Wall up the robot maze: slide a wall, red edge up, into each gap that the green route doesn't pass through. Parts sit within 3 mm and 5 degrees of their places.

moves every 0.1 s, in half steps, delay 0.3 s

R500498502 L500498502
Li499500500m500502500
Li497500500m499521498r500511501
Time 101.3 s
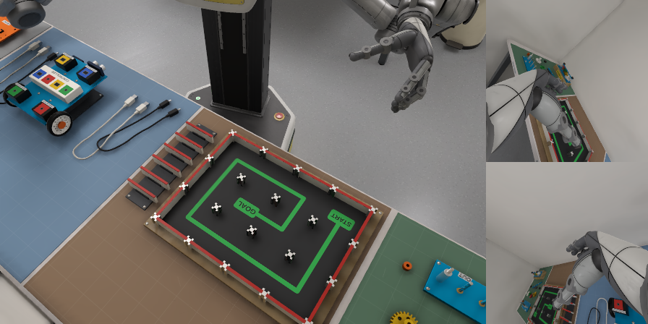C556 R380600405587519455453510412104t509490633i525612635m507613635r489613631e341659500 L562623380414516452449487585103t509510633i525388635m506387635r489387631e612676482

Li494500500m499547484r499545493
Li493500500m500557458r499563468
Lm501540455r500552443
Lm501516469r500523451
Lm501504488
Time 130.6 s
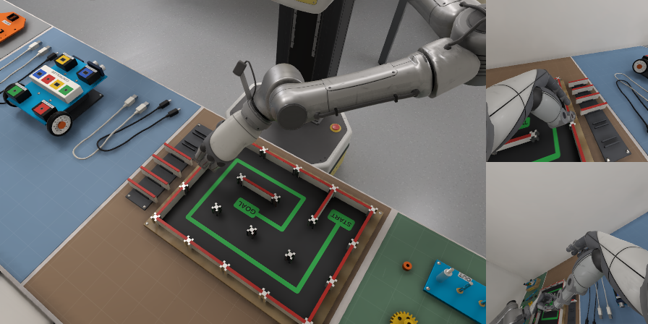C556 R410600440570519431429510430104t509490633i525612635m507613635r489613631e401658543 L471667375457585530558501581007t516466634i517433635m507453580r489457571e595605377

L474522518
L492512508
hold
L504498500
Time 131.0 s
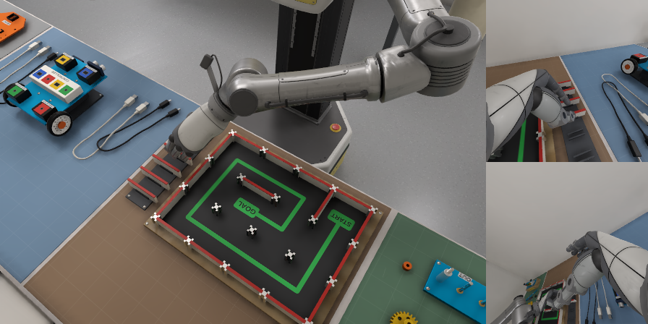C556 R409600440570519431429510430104t509490633i525612635m507613635r489613631e401658543 L461671381458585531559500581007t516466634i517433635m507453580r489457571e582609376

hold
hold
hold
L504498500
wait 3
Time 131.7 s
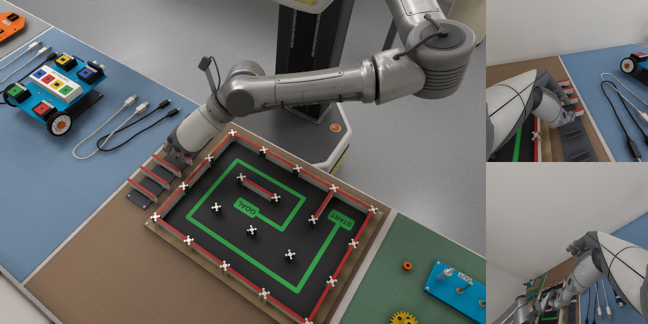C556 R409600440570519431429510430104t509490633i525612635m507613635r489613631e401658543 L461671381458585531559500581007t516466634i517433635m507453580r489457571e582609376

L502510500
L502522500500502500500
L502524500
L502518498500502502500
L502514500
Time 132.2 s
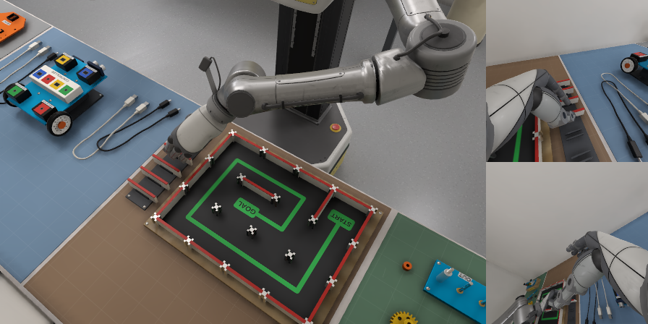C556 R409600440570519431429510430104t509490633i525612635m507613635r489613631e401658543 L461673380458585531559500581007t516466634i517433635m507453580r489457571e582611376

L504512502t500499500i500501500
L502506502t501496500i501504500
L502502502
Lt500496500i500504500
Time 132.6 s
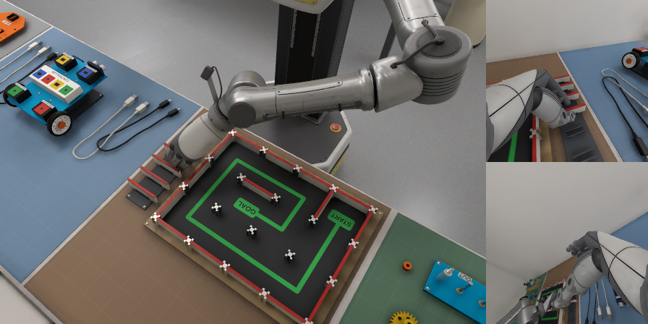C556 R410600440570519431429510430104t509490633i525612635m507613635r489613631e401658543 L461677380458585532560500580007t516466634i517433635m507453580r489457571e582613376

Lt501496500i500504500
L502498500i500504500
Lt501496500i501505500
Lt501496500i501505500
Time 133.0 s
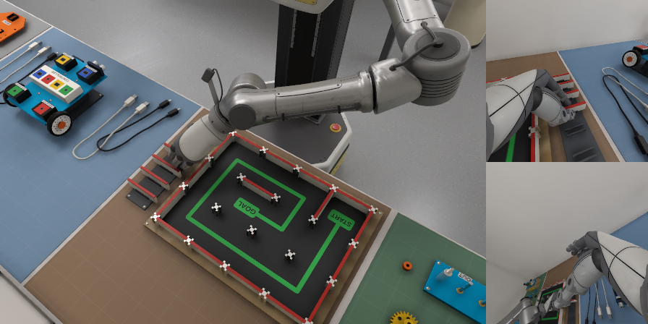C556 R409600440570519431429510430104t509490633i525612635m507613635r489613631e401658543 L461678380457585532560500580000t517461634i517438635m507453580r489457571e582614376

Lt500494498i501506498
L502496502t502481492i503519491m500500497r500499497
L502484502t504469485i506529484r500500497
L502470502t504467483i507531482m500500496r500500497
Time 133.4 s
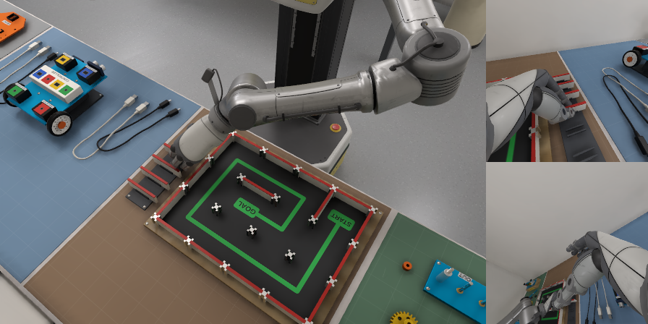C556 R410600440570519431429510430104t509490633i525612635m507613635r489613631e401658543 L461678380457585532560500580000t517459635i518441636m507453580r489457571e582614376

L506456498t504468484i507532483m500500497r500500497
L512446494500498500500t504468484m500500497r500500497
L526448484500486498500t504468484m500500497r500500497
L540458474500474498500t504468484i507532482m500500497r500499497
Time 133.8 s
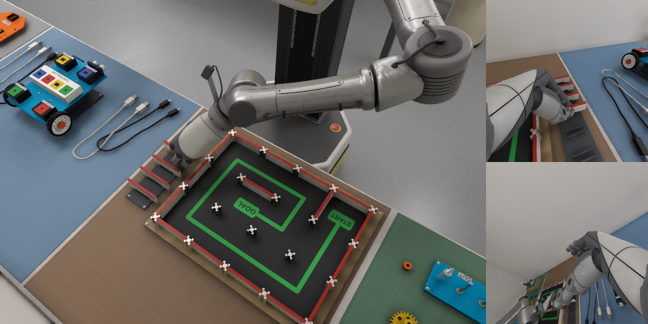C556 R409600440570519431429510430104t509490633i525612635m507613635r489613631e401658543 L461674380457585532560500580000t517457634i518442635m507453576r489457568e583610376

L548476466498468498500t504468484m500500497r500499497
L550490464498466498500t504468484m500500497r500499497
L552498464500464498500t504468484m500500497r500499498
L552498464500464498500t504468484m500499497
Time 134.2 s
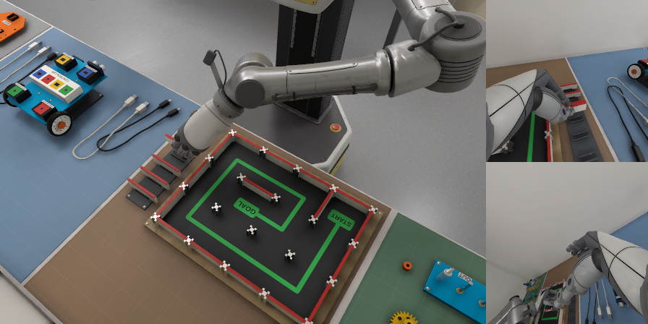C556 R409600440570519431429510430104t509490633i525612635m507613635r489613631e401658543 L467664375454585525549500587000t517457634i518442635m507453572r489456564e589604376

L552498464498464498500t504468484r500498499
L552500464498462496500t504468484
L552500464498462496500t504468484
L550500464498464496500t504468484
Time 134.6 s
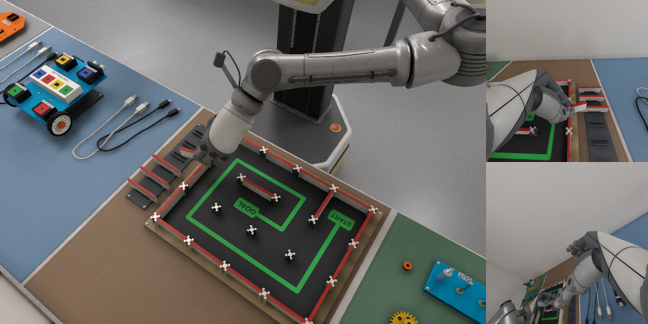C556 R410600440570519431429510430104t509490633i525612635m507613635r489613631e401658543 L479664365450586510521500598000t517457634i518442635m507452568r489454561e596603377

L550500466498464498500t504468484e504490502
L550500464498464498500t504468484e502490502
L550500464498464496500t504468484e500498500
L550500464500462496500t504468484
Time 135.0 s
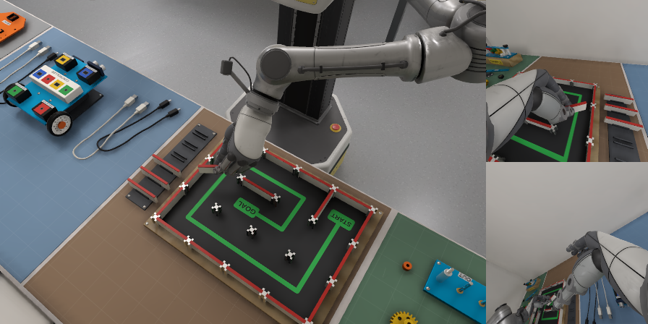C556 R410600440570519431429510430104t509490633i525612635m507613635r489613631e401658543 L489664358450587497497501600000t517457634i518442635m507452568r489453560e599602378

L550500464500462496500t504468484
L548500464498464496500t504468484
L548498462498464498500t504468484
L548500462498462498500t504468484
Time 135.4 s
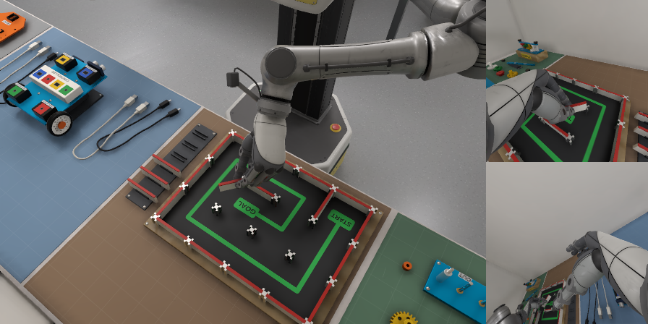C556 R410600440570519431429510430104t509490633i525612635m507613635r489613631e401658543 L500664349454587484469502595000t517457634i518442635m507452568r489453560e600601378

L550500464498462496500t504468484
L548500464498464496500t504468484
L548498464498464498500t504468484
L548500464498464498500t504468484
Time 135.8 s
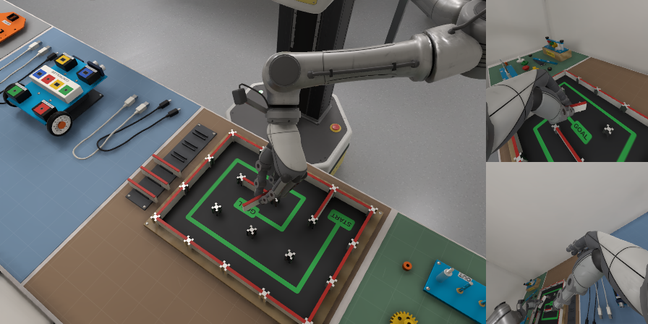C556 R410600440570519431429510430104t509490633i525612635m507613635r489613631e401658543 L512664339463588470441504581000t517457634i518442635m507452568r489453560e600601378

L548504464500466498500t504468484
L546506464500468498500t504468484
L536510472498480498500t504468484
L524514482498492498500t504468484
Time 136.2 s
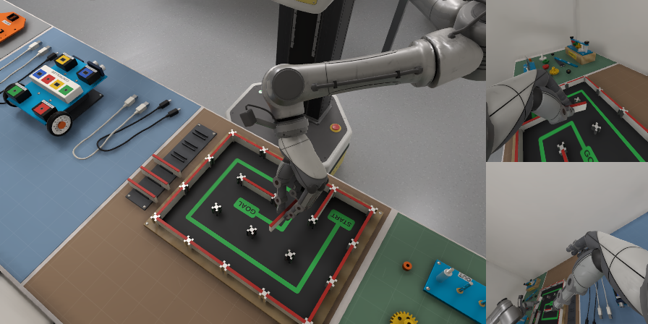C556 R410600440570519431429510430104t509490633i525612635m507613635r489613631e401658543 L521664331472588461424505565000t517457634i518442635m507452568r489453560e599602378

L514510492t504468484
Lt504468484
Lt504468484
Lt504468484
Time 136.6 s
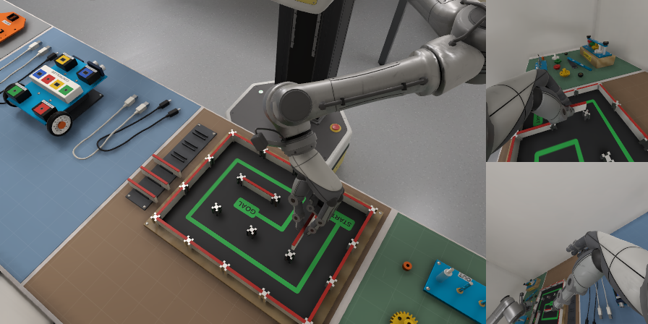C556 R410600440570519431429510430104t509490633i525612635m507613635r489613631e401658543 L529667325478588458417506555000t517457634i518442635m507452568r489453560e599604378

Lt504468484
Lt504468484
L500498502t504468484
Lt504468484
L500496502t504468484
Lt504468484
Lt504468484
Lt503468484
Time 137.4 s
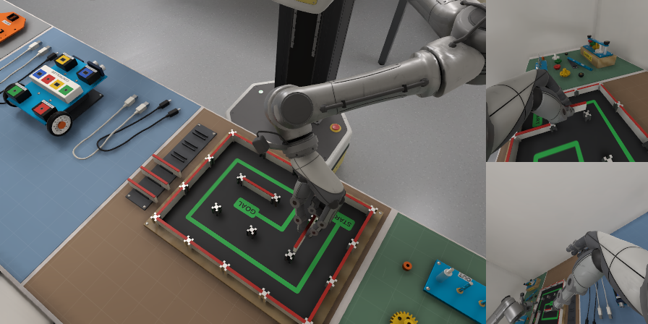C556 R410600440570519431429510430104t509490633i525612635m507613635r489613631e401658543 L528667325479588458417506555000t517457634i518442635m507452568r489453560e599604378

L500502502t503468484
L500504506t503468484
L498506508t503468484
L498508508t503468484
L498508506500502498500t503469484
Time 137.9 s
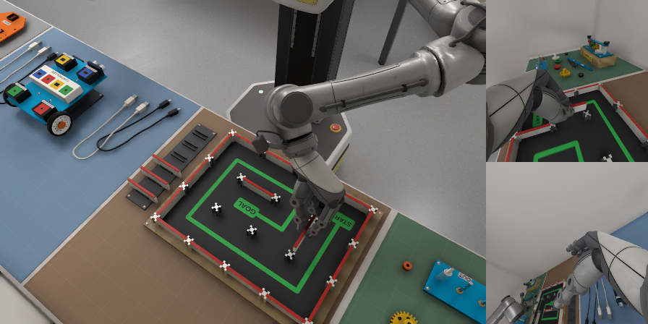C556 R410600440570519431429510430104t509490633i525612635m507613635r489613631e401658543 L528667325479588458417506555000t517457634i518442635m507452568r489453560e599604378

L498508506t503469484
L500508506t503469485
L502508502500498500500t503469485
L504506500500496500500t503469485
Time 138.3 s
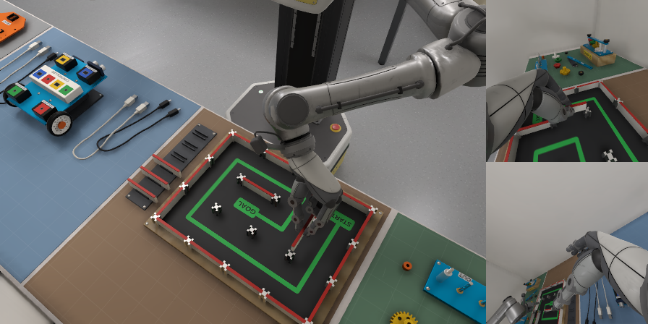C556 R410600440570519431429510430104t509490633i525612635m507613635r489613631e401658543 L527669327479588458417507556000t517457634i518442635m507452568r489453560e598605378

L504506500500496500500t503469485
L502506500t503469485
L500502498t503469485
L500502498498504502500t503469485
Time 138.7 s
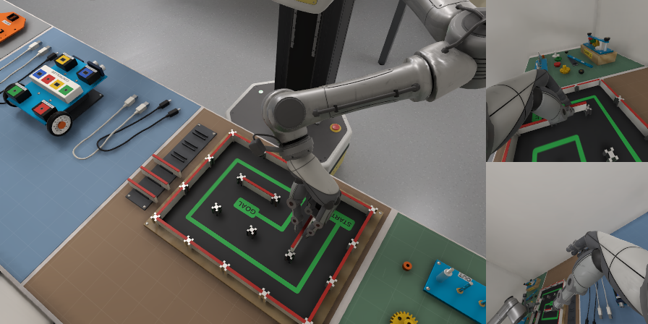C556 R410600440570519431429510430104t509490633i525612635m507613635r489613631e401658543 L528671327480588458416507554000t517457634i518442635m507452568r489453560e597606377

L504504500496510502500t503469485
L504504502498504502500t503469485
L500502502498496502500t503469485
L500504502t503469485
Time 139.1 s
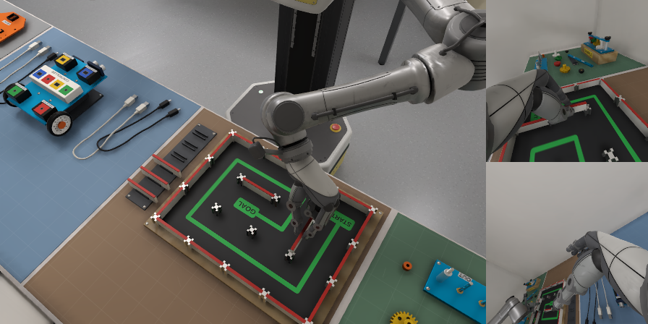C556 R410600440570519431429510430104t509490633i525612635m507613635r489613631e401658543 L528672326478588457418507557000t517457634i518442635m507452568r489453560e599606378

L502506504496500502500t503469485
L502508504494502504500t503469485
L504510502t503469485
L504510502498500502500t503469485
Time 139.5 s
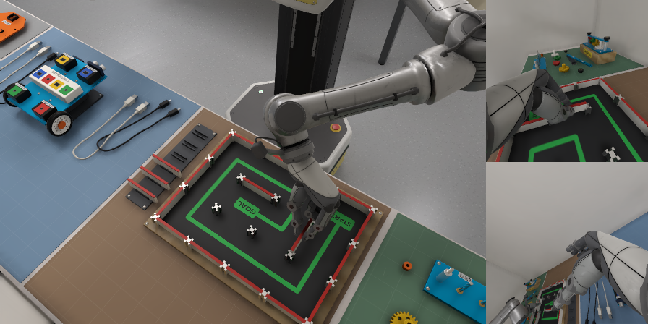C556 R410600440570519431429510430104t509490633i525612635m507613635r489613631e401658543 L528673326478587456417507555000t517457634i518442635m507452568r489453560e598607378

L502510502t503469485
L500512502t503469485
L502510502498500502500t503469485
L502504502t503469485
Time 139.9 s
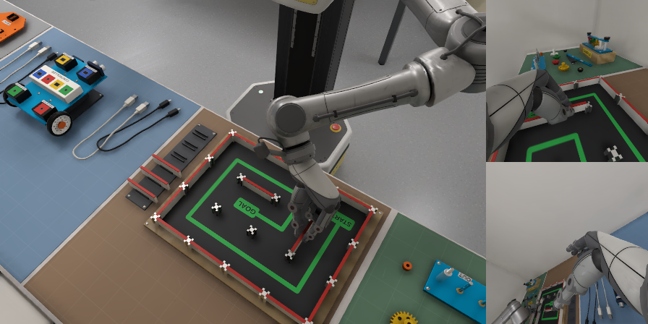C556 R410600440570519431429510430104t509490633i525612635m507613635r489613631e401658543 L528676327476585454417507556000t517457634i518442635m507452568r489453560e599609378

Lt503469485
Lt503469485
Lt503469485
Lt502474488i505527486
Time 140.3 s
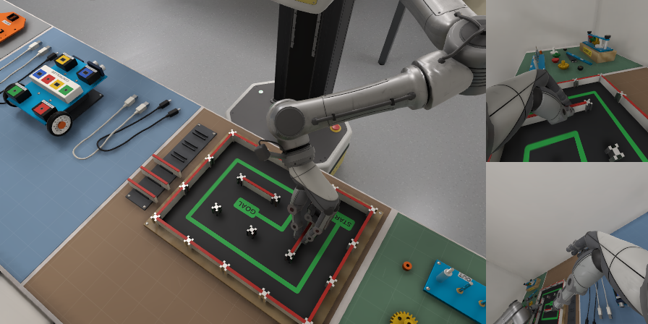C556 R410600440570519431429510430104t509490633i525612635m507613635r489613631e401658543 L528677327475585453417507556000t517457634i518442635m507452568r489453560e599609378

Lt501490497i502511496
Lt500501500i499500500
Li499499500
hold
Lt500500499i500500499
Lt500502499i500498499
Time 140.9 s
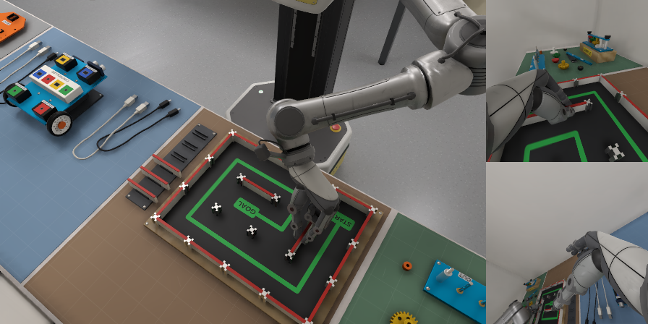C556 R410600440570519431429510430104t509490633i525612635m507613635r489613631e401658543 L528677327475585453417507556000t517459634i517440636m507452568r489453560e599609378

Lt499506500i499493500m500500502r500501503
Lt499507501i499492500m500500504r500501505
Lt499504501i499495500m500501504r500501506
Li500499500m500501507r500501506
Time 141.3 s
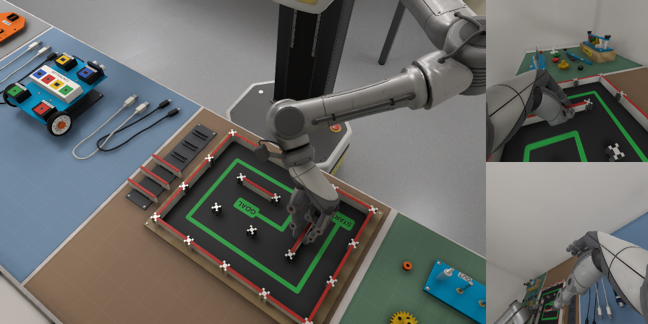C556 R410600440570519431429510430104t509490633i525612635m507613635r489613631e401658543 L528678327475585453417507556001t517462633i517437635m507452569r489453561e599610378

L502484502m500500505r500502505
L500466502m500499504r500502504
L488452510500506500500m500500502
L472448518500514500500m500500502
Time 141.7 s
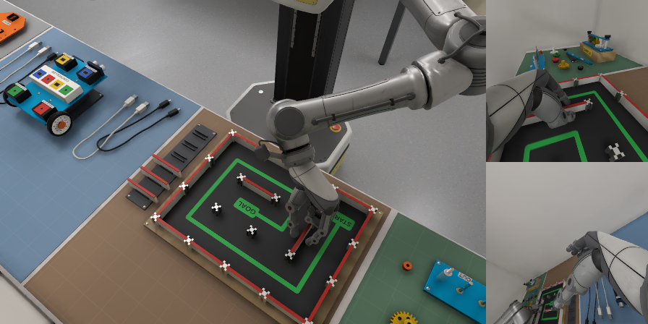C556 R410600440570519431429510430104t509490633i525612635m507613635r489613631e401658543 L528677327475585453417507556007t516466634i517432635m507453575r489455568e599609378

L462462526502524498500m500500502
L454480532502532498500
L450492532502534500500m500500502
L448496532502536500500
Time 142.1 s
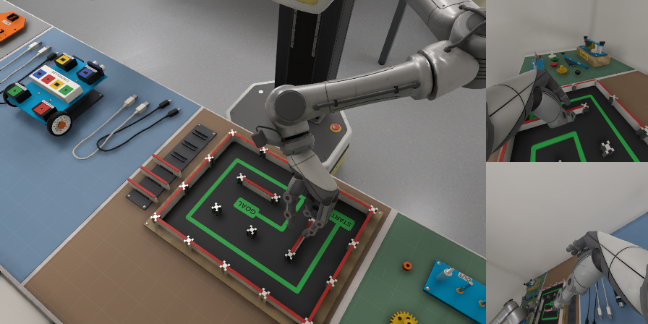C556 R410600440570519431429510430104t509490633i525612635m507613635r489613631e401658543 L523668329472585455422507562007t516466634i517433635m507452578r489457571e599604378

L448498534502538500500
L450498534502538500500
L450498534502536500500
L450498532502536500500
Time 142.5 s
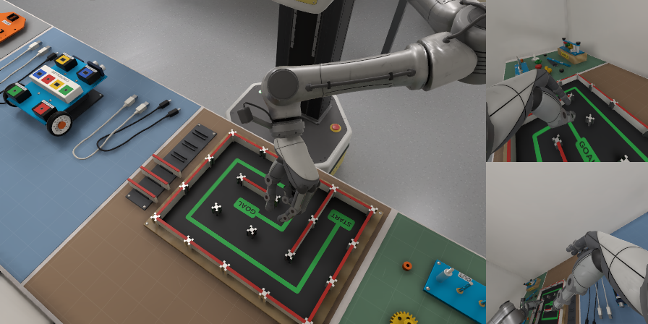C556 R410600440570519431429510430104t509490633i525612635m507613635r489613631e401658543 L512666337463586465441507580007t516466634i517433635m507452580r489457571e599603378

L448498532502536500500
L448498534502536500500
L448498534502536500500e486496498
L448498532502538500500
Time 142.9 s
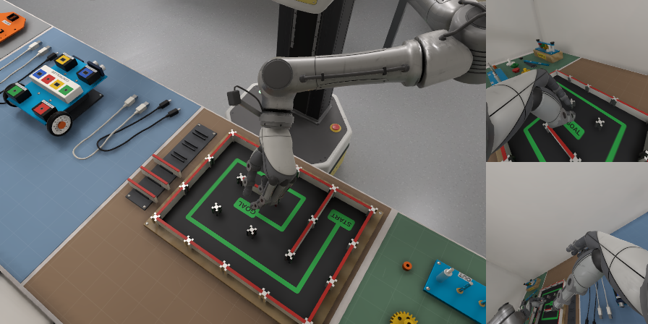C556 R410600440570519431429510430104t509490633i525612635m507613635r489613631e401658543 L500666344455587478465506593007t516466634i517433635m507452580r489457571e597603378

L448498532504538500500
L448498532504536502500
L448498532502536502500
L446498532502536500500
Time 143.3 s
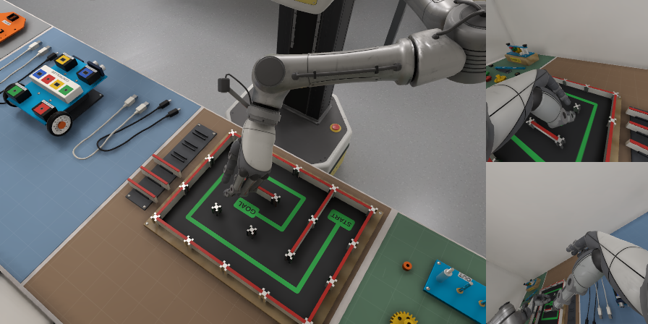C556 R410600440570519431429510430104t509490633i525612635m507613635r489613631e401658543 L488667352452587492492505600007t516466634i517433635m507452580r489457571e594603377

L446498530502536500500
L446498532502536500500
L448498532502536500500
L446500532502536500500
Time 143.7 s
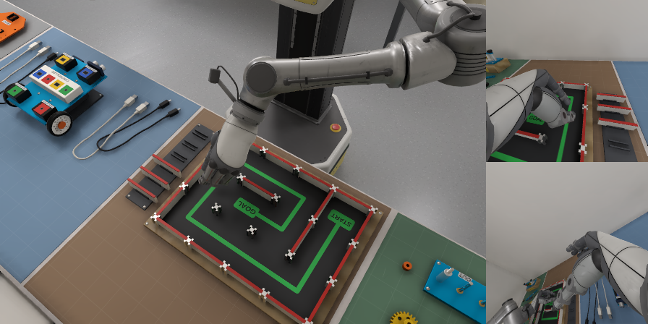C556 R410600440570519431429510430104t509490633i525612635m507613635r489613631e401658543 L476666360453588507519503598007t516466634i517433635m507452580r489457571e589604376

L446502532504536502500
L446508532504534502500
L456518526502524500500
L472524518500514500500e464518500
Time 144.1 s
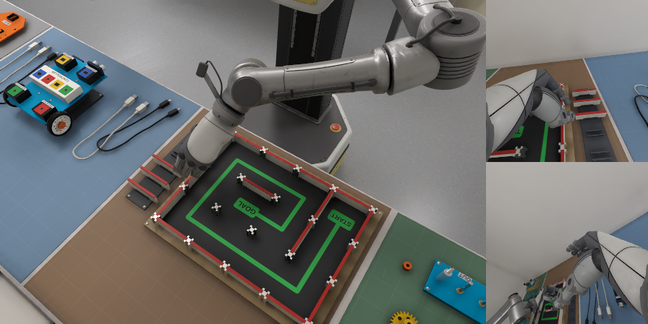C556 R410600440570519431429510430104t509490633i525612635m507613635r489613631e401658543 L464667367457588521545501589007t516466634i517433635m507452580r489457571e582605376

L488516510
L498504504
hold
hold
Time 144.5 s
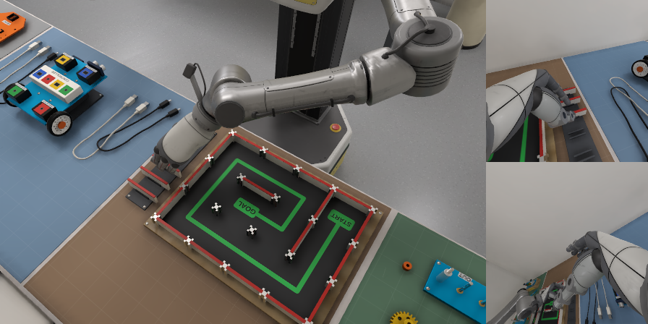C556 R409600440570519431429510430104t509490633i525612635m507613635r489613631e401658543 L455671373461588528559500581007t516466634i517433635m507452580r489457571e575608376

L502510498
L502520498500502500500
L502524498
L504520498500502502500
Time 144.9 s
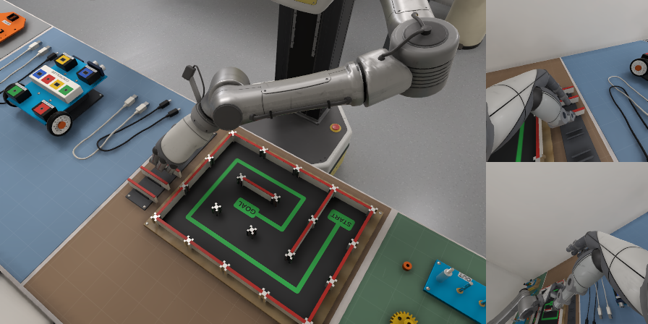C556 R410600440570519431429510430104t509490633i525612635m507613635r489613631e401658543 L455672372461588528559500581007t516466634i517433635m507452580r489457571e575609376

L504516500
L502512502t500499500
Lt501495500i500504500
L502502502
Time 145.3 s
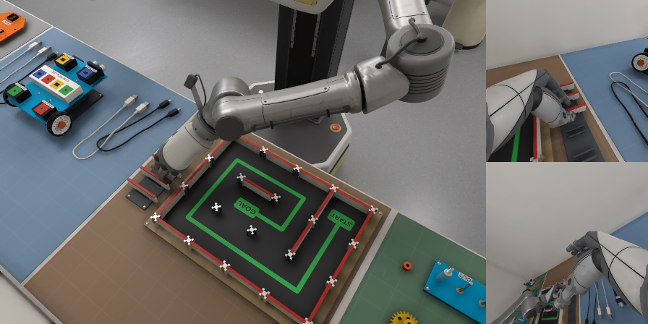C556 R409600440570519431429510430104t509490633i525612635m507613635r489613631e401658543 L455677372461587529560501580007t516466634i517433635m507452580r489457571e575612376

Lt500496500i500504500
Lt501496500i501504500
Lt501496500i501504500
Lt501496500i501504500
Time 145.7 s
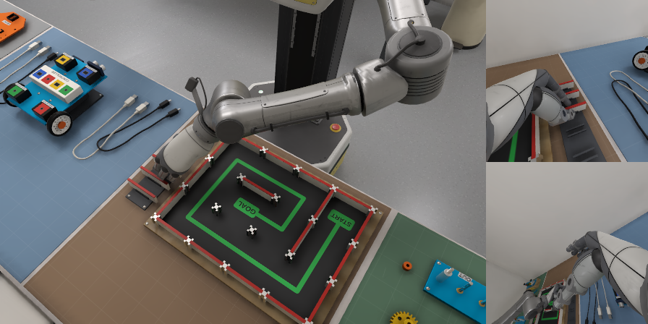C556 R409600440570519431429510430104t509490633i525612635m507613635r489613631e401658543 L455678372461587529560501580001t517461634i517437635m507452580r489457571e575613376

Lt500499500i500501500
Lt501487495i502513495m500501498r500500499
L502496502t503475489i504525488m500500496r500500497
L502484502t504467483i506532482
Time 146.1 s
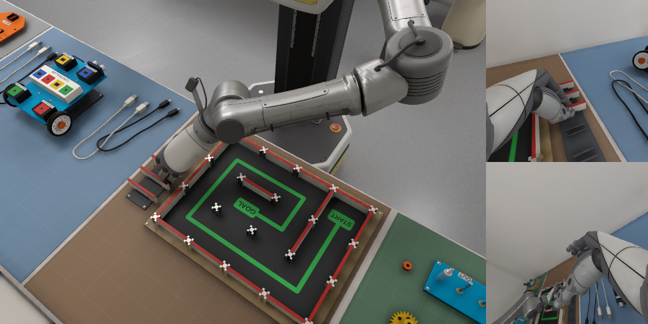C556 R409600440570519431429510430104t509490633i525612635m507613635r489613631e401658543 L455678372461587529560501580000t517459635i518439636m507452580r489457571e575613376

L502470500t504468484m500500497r500500497
L506456498t504468484m500500497r500500497
L512446494t504468484m500500497r500500497
L528446480t504468484m500500497r500500497
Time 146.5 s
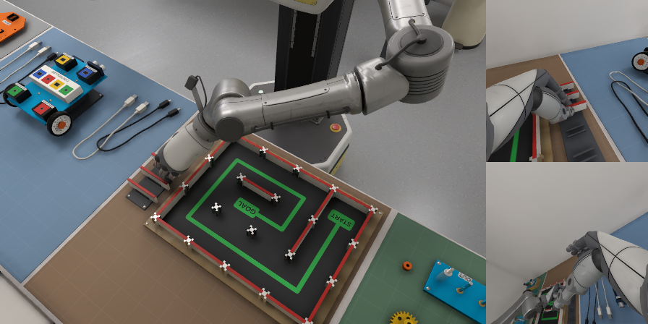C556 R409600440570519431429510430104t509490633i525612635m507613635r489613631e401658543 L455675372461587529560501580000t517456634i518441635m507452576r489457568e575611376

L544458464498500498500t504468484m500500497r500499497
L562474448498498498500t504468484m500500497r500499497
L572490440498498500500t504468484m500500497
L578498434496498500500t504468484m500500497r500499498
